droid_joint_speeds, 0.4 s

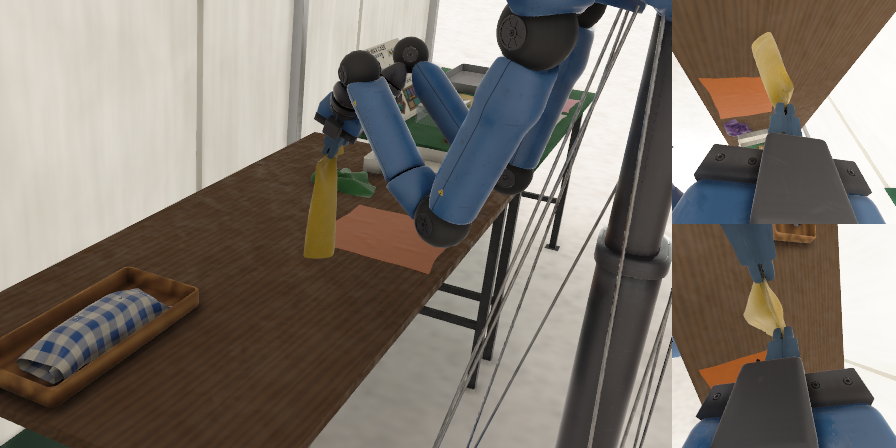R joints -1 5 133 18 -106 -82, 497 -143 1121, 48 30 -82, 87 -4 49, 3. L joints -29 15 121 10 -105 120, 489 -52 1123, 36 -39 -85, 92 0 39, 2. Torso joints 790. Base. Camera -92 1401 1632, 33 -86 -40, -92 -39 7

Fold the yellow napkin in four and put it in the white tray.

[0.00, 0.00, 0.00, 0.00, 0.00, 0.00, 0.95, 0.00, 0.00, 0.00, 0.00, 0.00, 0.00, 1.00, 0.000, 0.000, 0.000, 0.000]
